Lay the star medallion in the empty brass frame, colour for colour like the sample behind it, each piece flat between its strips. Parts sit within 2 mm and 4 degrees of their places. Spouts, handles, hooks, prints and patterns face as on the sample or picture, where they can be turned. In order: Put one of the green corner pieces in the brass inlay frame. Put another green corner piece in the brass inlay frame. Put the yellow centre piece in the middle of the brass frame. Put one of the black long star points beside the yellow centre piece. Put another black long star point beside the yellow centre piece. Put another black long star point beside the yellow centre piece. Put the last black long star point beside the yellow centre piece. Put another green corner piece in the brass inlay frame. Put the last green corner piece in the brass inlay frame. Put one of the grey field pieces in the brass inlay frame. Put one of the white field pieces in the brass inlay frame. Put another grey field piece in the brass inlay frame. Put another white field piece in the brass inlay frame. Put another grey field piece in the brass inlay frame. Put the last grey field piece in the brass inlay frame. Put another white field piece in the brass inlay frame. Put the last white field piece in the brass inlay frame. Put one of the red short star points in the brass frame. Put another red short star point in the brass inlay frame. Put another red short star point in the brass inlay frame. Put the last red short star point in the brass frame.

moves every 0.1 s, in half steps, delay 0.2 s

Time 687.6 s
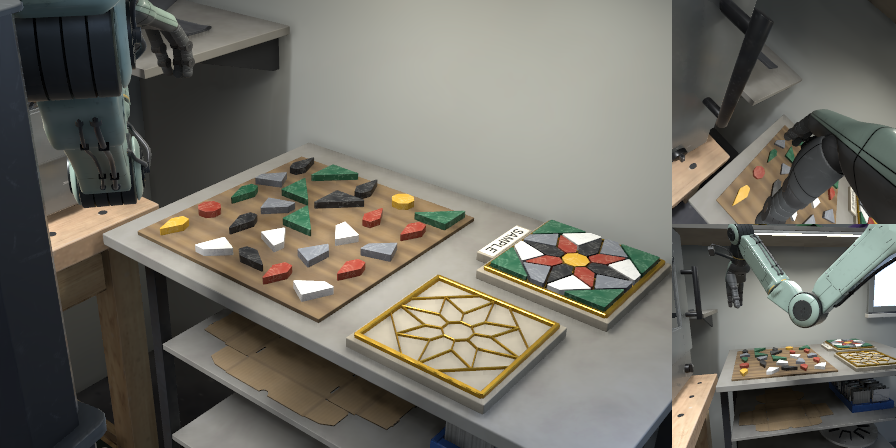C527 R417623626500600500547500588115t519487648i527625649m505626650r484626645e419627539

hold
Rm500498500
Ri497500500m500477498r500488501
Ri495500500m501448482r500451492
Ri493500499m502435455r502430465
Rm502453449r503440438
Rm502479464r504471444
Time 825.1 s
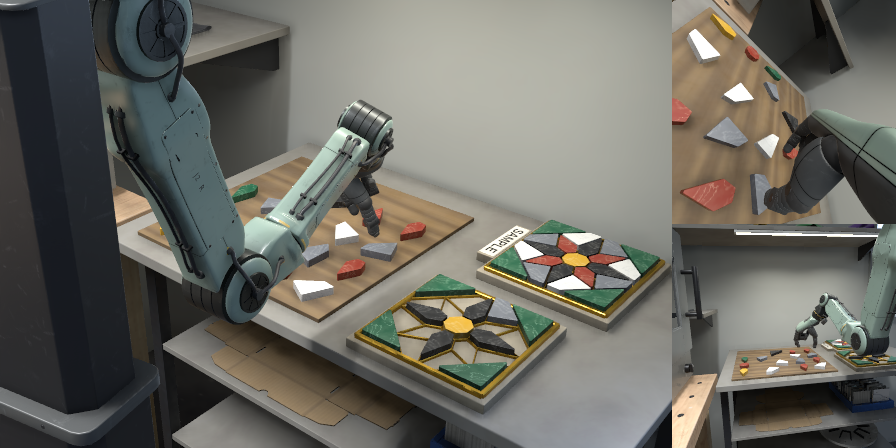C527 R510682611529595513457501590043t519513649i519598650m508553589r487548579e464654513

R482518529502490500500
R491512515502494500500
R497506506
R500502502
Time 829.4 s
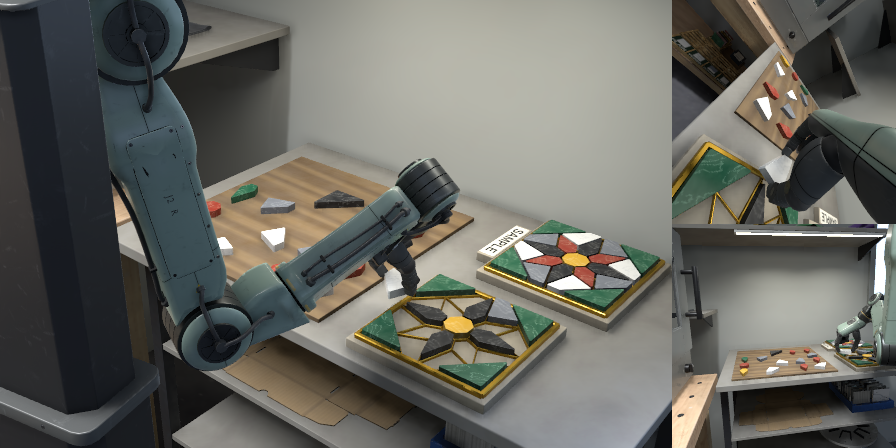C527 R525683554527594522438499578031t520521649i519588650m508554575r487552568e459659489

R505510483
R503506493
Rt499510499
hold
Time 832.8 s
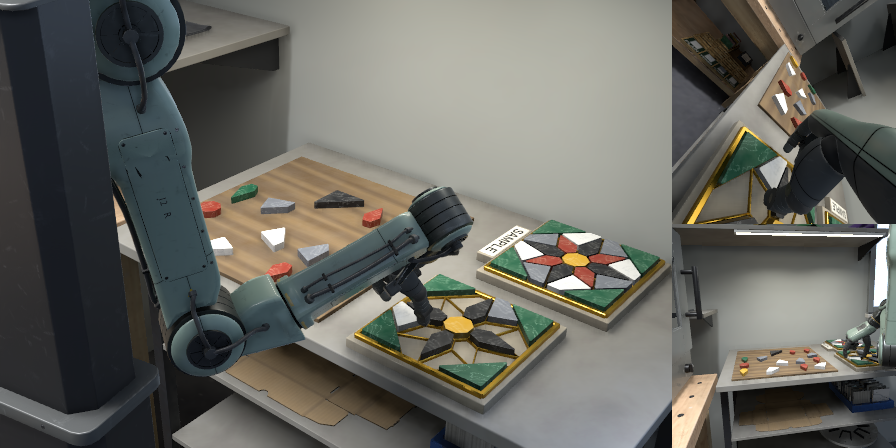C527 R527684547526594522437500577044t520513649i519599650m508552589r487548580e458659488

R478464541497494504500
R468474561495492505500
R459484580495492505500
R453492589495490507500
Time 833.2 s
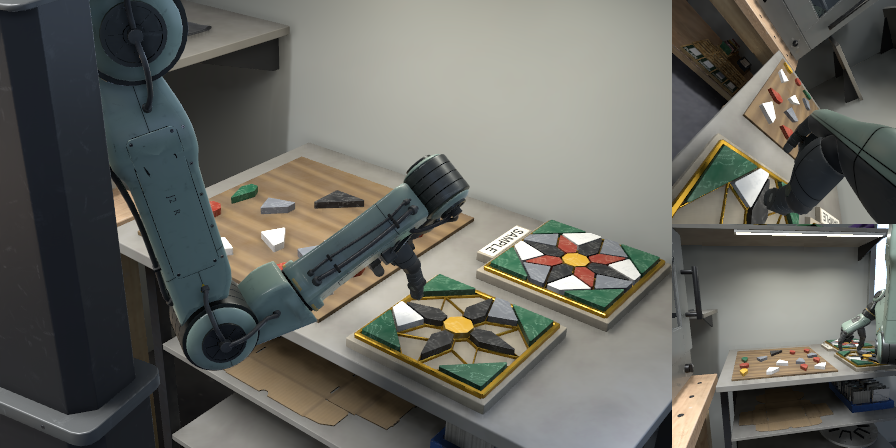C527 R521677558523595520433501575044t520513649i519599650m508552589r487548580e462658492

R452496591495490507500
R452498591497490507500
R453500589497490507500
R453500589497490506500
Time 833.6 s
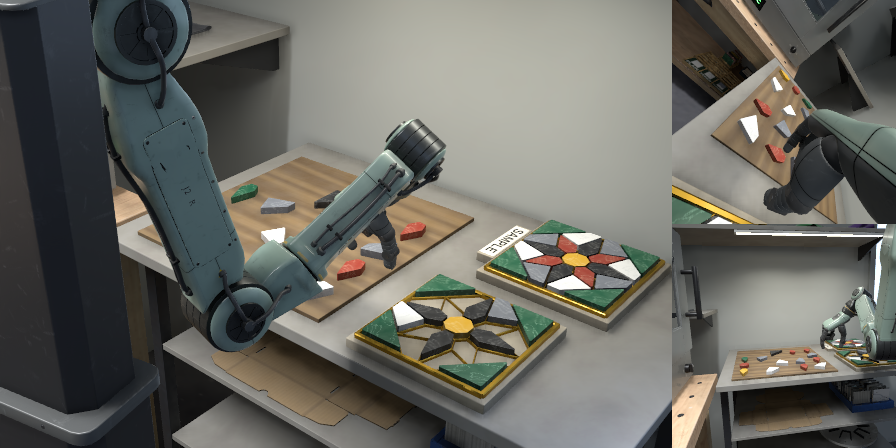C527 R511677575517597517429501570044t520513649i519599650m508552589r487548580e466656500

R452500591495490505500
R452500591495490507500
R452500591497490507500
R452500591497490506500
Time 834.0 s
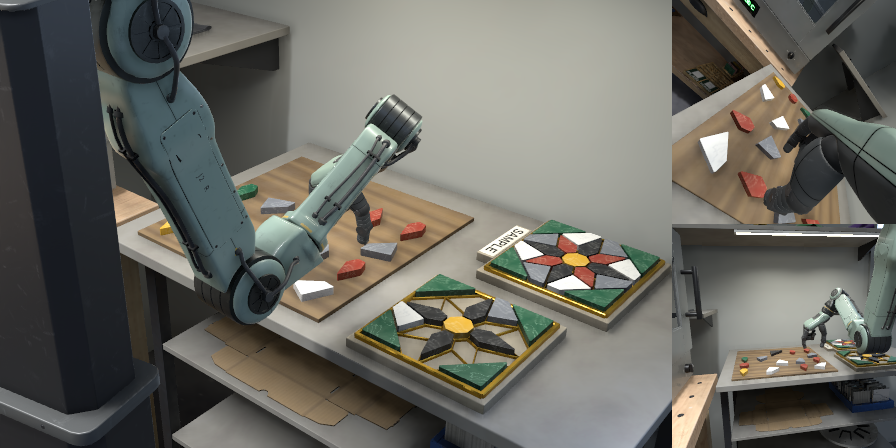C527 R500677595512598513423501564043t520513649i519599650m508552589r487548580e469653512

R453500589495490505500
R452500591495490507500
R452504591495490507500
R454510591495490505500
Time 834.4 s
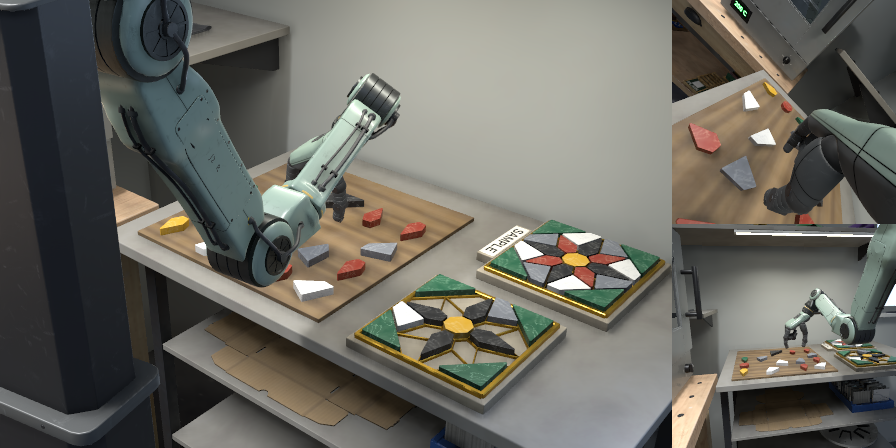C527 R489677615507599508419501558043t520513649i519599650m508552589r487548580e471646527

R455518587495490503500
R456522581495490503500
R462524572497492504500
R467526565497494504500
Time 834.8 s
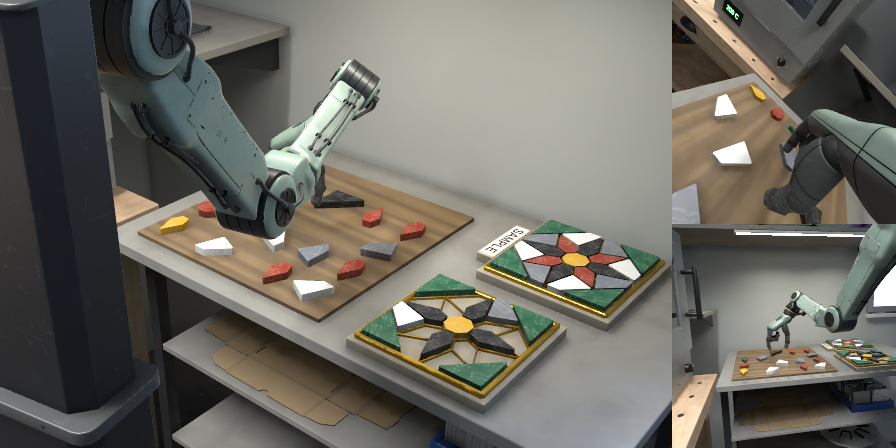C527 R478681636503600503414501551043t519513649i519599650m508552589r487548580e471636544

R473526556497494504500
R477524547500496502500
R486518530500498502500
R493512517
